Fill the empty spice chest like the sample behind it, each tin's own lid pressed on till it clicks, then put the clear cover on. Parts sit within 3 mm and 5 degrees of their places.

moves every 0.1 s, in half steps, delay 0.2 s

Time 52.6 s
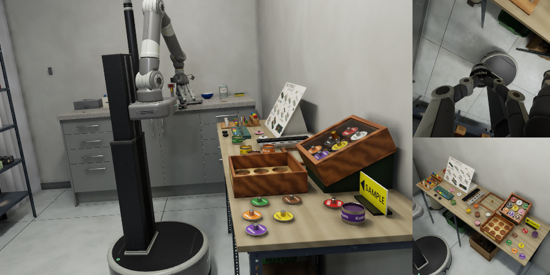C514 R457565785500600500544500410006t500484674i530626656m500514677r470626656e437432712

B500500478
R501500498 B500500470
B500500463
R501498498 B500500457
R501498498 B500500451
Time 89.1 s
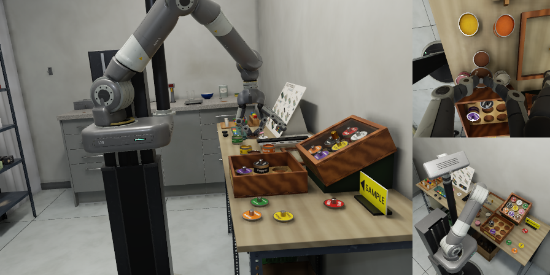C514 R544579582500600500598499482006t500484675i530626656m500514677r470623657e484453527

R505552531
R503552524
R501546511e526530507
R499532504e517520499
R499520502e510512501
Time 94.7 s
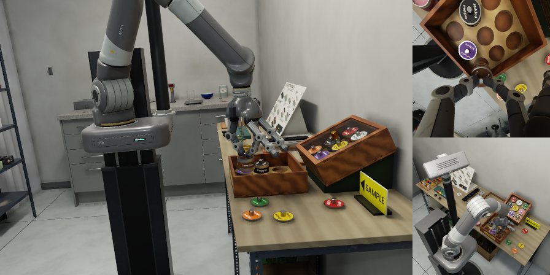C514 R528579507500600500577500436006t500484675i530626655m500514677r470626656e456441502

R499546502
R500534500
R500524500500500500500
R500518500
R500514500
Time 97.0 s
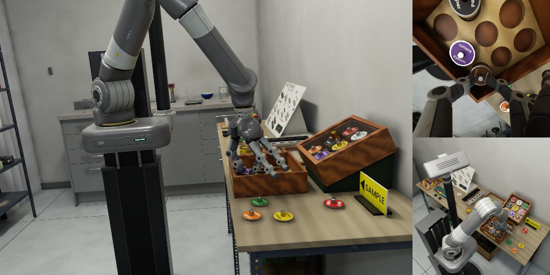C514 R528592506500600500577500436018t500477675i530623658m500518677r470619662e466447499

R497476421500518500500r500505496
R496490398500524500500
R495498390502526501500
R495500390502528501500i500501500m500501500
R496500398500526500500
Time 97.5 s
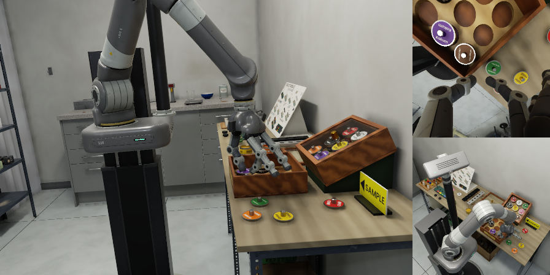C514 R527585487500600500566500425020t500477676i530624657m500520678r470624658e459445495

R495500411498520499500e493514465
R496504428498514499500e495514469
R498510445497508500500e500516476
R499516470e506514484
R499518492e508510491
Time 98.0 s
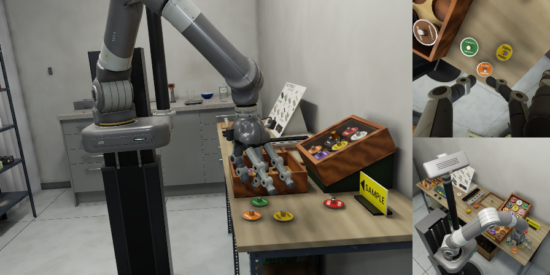C514 R526586463500600501551501414020t500477676i530625657m500521678r470624657e456449485

R500514500500500500500e507506498
Re504502501
hold
hold
hold
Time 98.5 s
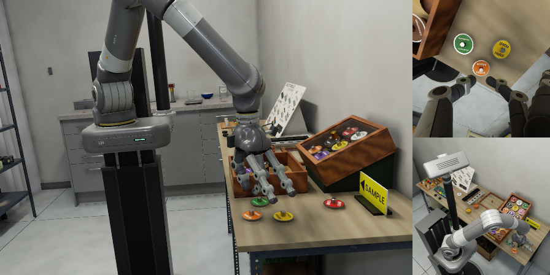C514 R526589460500600500550500414020t500477676i530625657m500521678r470624657e458452483

R498518499
R498538499
R500552500
R499558502
R499548502
R497536500
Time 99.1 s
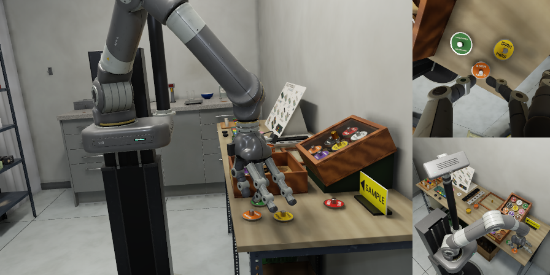C514 R525597460500600501550501413020t500477676i530625657m500521678r470625657e461455480

R500524500
R500516500
R500508500
hold
hold
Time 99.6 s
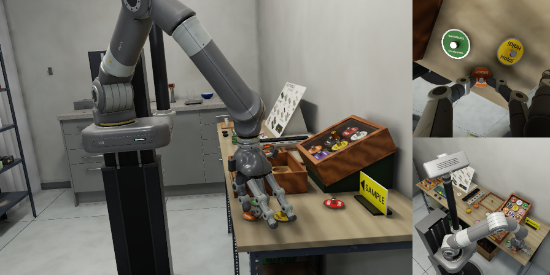C514 R525606460500600500550500414020t500477676i530625657m500520678r470625657e465460477

R500502500t500505500m500495500
R500500500
Rm500495500
Rt500505500m500495500
Rt500505500m500499500
R499500502t500504498m500492497
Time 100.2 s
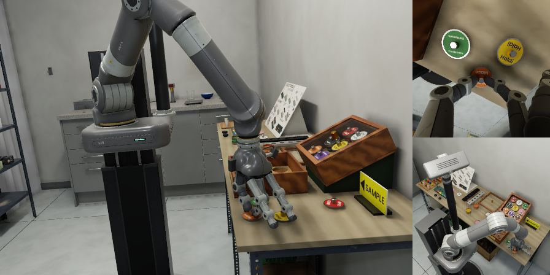C514 R525606460500600500550500414013t500480676i530625657m500517678r470625657e465460477

Rt500515493i500497503m500475488r500496503
Rt500524487i500493506m500461477r500493506
Rt500528485i500492507m500458474r500493506
Ri500492506m500458474r500492506
R498496499i500492506r500492506
R500482500i500492506r500492506
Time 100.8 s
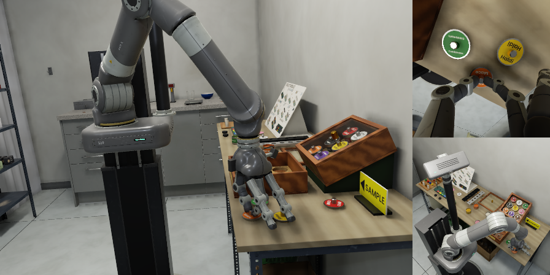C514 R525606461500600500550500414007t500484675i530619662m500514677r470619662e465460478

R500464503i500492505r500492505
R504436511500494500500i500494504r500492505
R507414525500484500500
R515410553500474500500i500495502r500494503
R523420581500468500500i500497502
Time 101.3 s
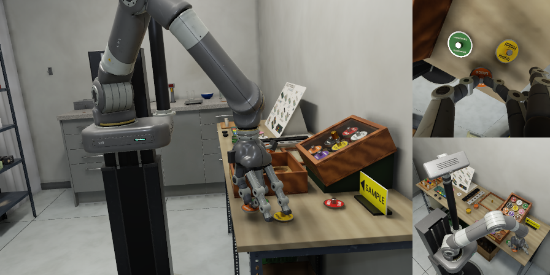C514 R526598462500600500552500414007t500484675i530607671m500514677r470606671e462455480

R531440601500464500500i500496502r500495502
R533458611502460501500i500496502r500495502e504484535
R535474615502460501500i500498501r500495502e516494527
R536484614500464500500i500497501e525498527
R533492605500472500500
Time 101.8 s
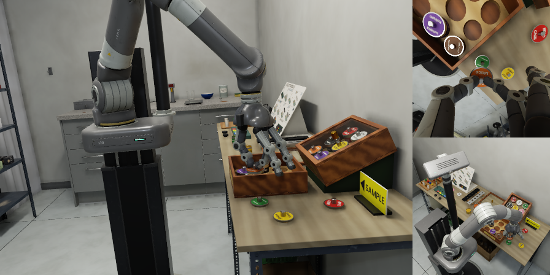C514 R533578484501600500576500434007t500484675i530601674m500514677r470598675e457446493

R528496590502478501500
R520498565502486501500i500497501
R511500542500492500500
R504500520501498498500
R500500506
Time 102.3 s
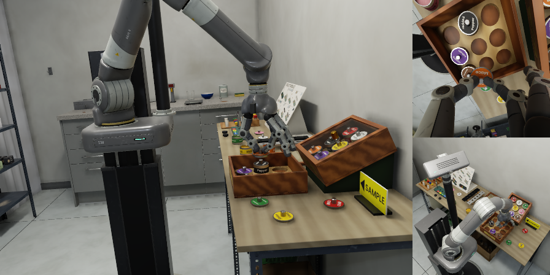C514 R541576510500600500589500455007t500484675i530597675m500514677r470595676e464446499

hold
hold
hold
B500500508
B500500521
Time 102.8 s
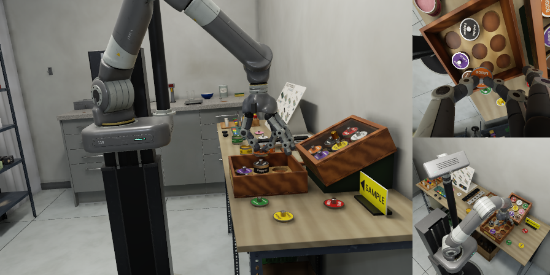C514 R542576512500600500590500456007t500484675i530596676m500514677r470595676e465446500

R500500503 B500500537
B500500551
B500500561
B500500567
R500498503 B500500570
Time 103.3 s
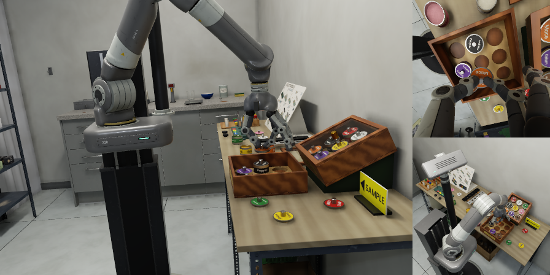C514 R544576525500600501594500465007t500484675i530596676m500514677r470595676e469446505

R500498503500498500500 B500500570
R500500500 B500500567
B500500559
B500500548
B500500535
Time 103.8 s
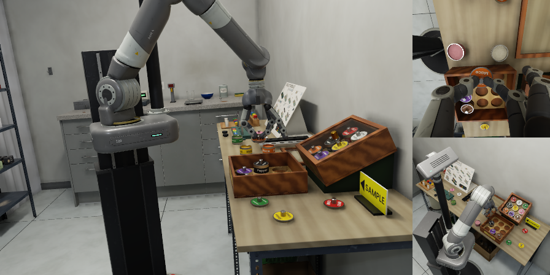C514 R546576559500600500600500492007t500484675i530596676m500514677r470595676e479446520

R500498497 B500500521
hold
R500500497500502500500
R500500497
hold
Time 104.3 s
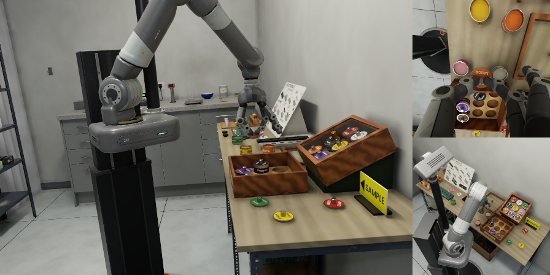C514 R544576574500600500600500504007t500484675i530596676m500514677r470595676e482446527

hold
R506494508
R516490522500498500500
R529492543500496500500
R540496561500492500500
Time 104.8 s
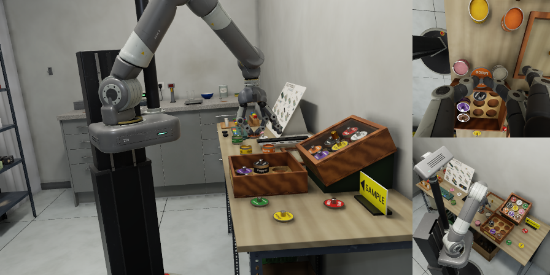C514 R544576573500600500600500502007t500484675i530596676m500514677r470595676e482446527

R552500574500488500500
R557500581500486500500
R552500577500488500500
R544500568501490498500
R538504554500492497500
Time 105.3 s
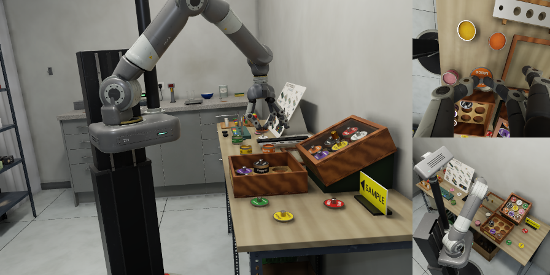C514 R556575590499600500599501511007t500484675i530596676m500514677r470595676e493455535

R528510541
R516516522501498498500
R505518507
R500512500
hold
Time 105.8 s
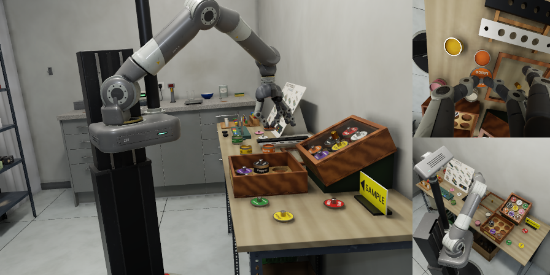C514 R566577604499600500599501517007t500484675i530596676m500514677r470595676e501464544

hold
R498500499
hold
hold
hold
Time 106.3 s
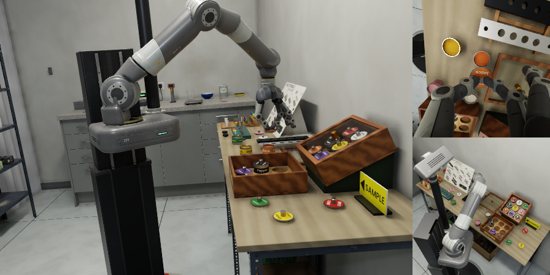C514 R566579604500600500598500517007t500484675i530596676m500514677r470595676e501465544

hold
Ri500514492r500514493
Ri500517490r500517490
Ri500517490r500517490
Ri500516489r500516488
Ri500512491r500513490
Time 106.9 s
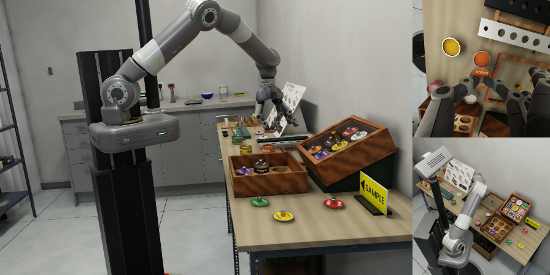C514 R566579604500600500599500517007t500484675i530609668m500514677r470608669e501465543

Ri500511491r500511491
Rr500506495
Rr500503497
hold
hold
hold
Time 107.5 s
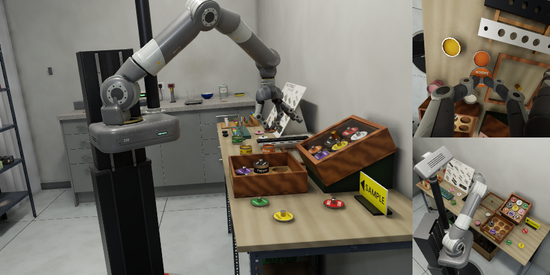C514 R566579604500600500599500517007t500484675i530626655m500514677r470625656e501465543

hold
R499500502
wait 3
R498516506
R497534513
R496546526
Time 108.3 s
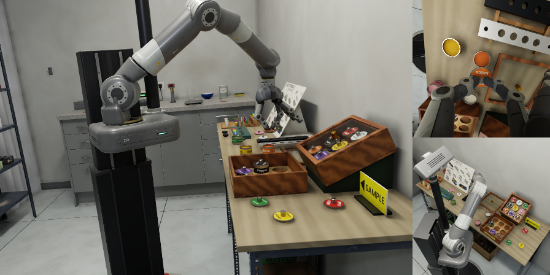C514 R566579604500600500599500517007t500484675i530626655m500514677r470626655e501465544

R494550532
R493550526
R497546513
R499534504
R500522500
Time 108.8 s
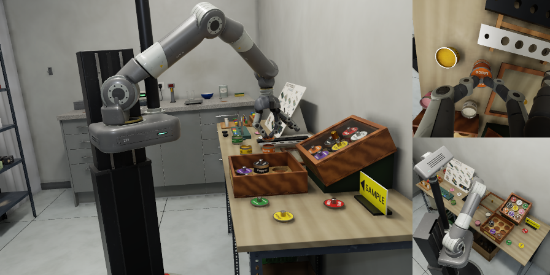C514 R564591610500600500599500517007t500484675i530626655m500514677r470626655e506471549

R500514500
R500512500
hold
R498504499
hold
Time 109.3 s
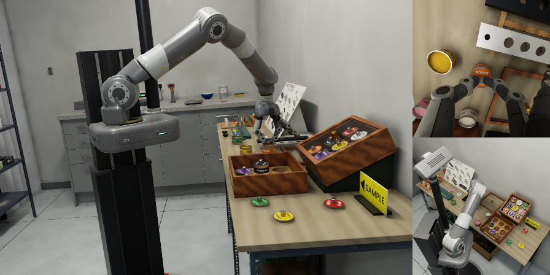C514 R564597611500600500599500517007t500484675i530626655m500514677r470626655e508475550

hold
R500512500
R500520500e510514498
R498526499
R500532500
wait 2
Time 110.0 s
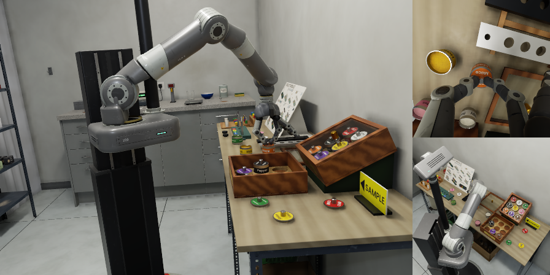C514 R564597611500600500599500517007t500484674i530626655m500514677r470626655e508475550

R500524500
R498514499
R498508499
R498502499
hold
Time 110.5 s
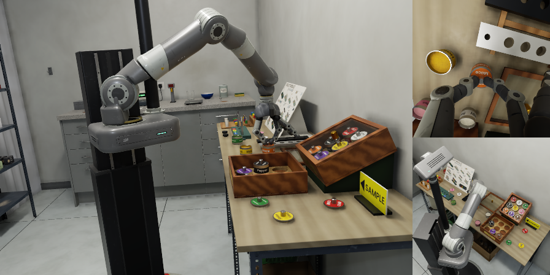C514 R564598611500600500599500517007t500484674i530626655m500514677r470626655e508475550

hold
R499500502
R499494502
R498474499
R498450496
R490424481500494500500
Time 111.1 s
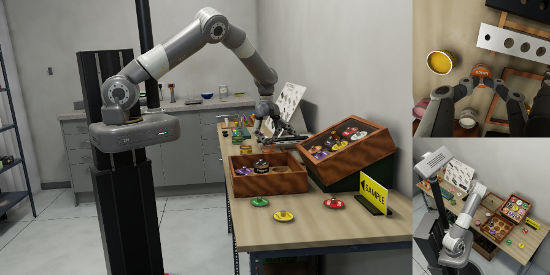C514 R564597611500600500599500517007t500484674i530626655m500514677r470626655e508475550

R480410465500488500500
R467414437500482500500
R454432412499478502500
R444456396499476502500
R441474391499474502500
